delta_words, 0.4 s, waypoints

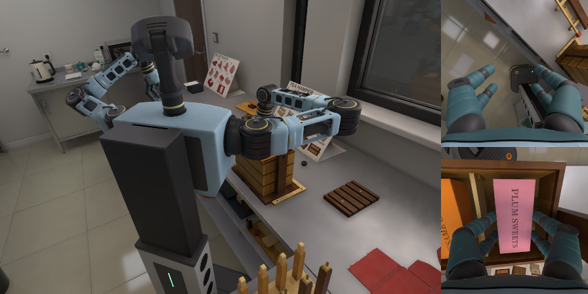R 113 579 917, -18 98 3, -45 -11 89, 53, tips 18 -34 131, 19 35 131, -19 34 131, -19 -35 131. L -306 410 1096, 21 97 12, 91 -15 -37, 61, tips 19 38 131, 19 -39 131, -19 -38 131, -19 38 131. Base. Camera 753, -5 54 84, 100 9 0

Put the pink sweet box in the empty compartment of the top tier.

R right 1 up 14 open 7t500497500i500504500m500504500r500497500 L right 0 close 1t500500500m500500500r500499500 B500500500
